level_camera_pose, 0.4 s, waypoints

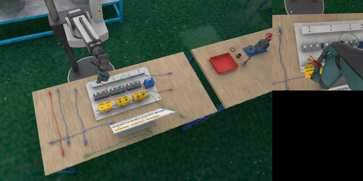R -168 1199 623, -29 64 -71, 29 77 57, 0, tips 18 35 103, 19 59 104, 7 33 72, -8 29 65, -17 31 58. Base. Camera 2276, 8 90 43, 100 -9 0
R458800406471564429529577557000t500500500i500500500m500500500r500500500l500500500 B500500500

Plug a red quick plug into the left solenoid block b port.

Rt500502497i500497499r499500499l501500501 B449584501
